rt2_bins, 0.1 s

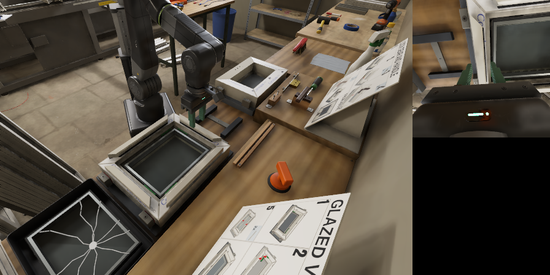R 442 124 974, 0 -1 -100, 49 -87 0, 42. Base. Camera 956 -68 1458, -63 28 -72, 38 93 4

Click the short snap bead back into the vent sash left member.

0 128 128 122 128 128 128 159 128 128 128
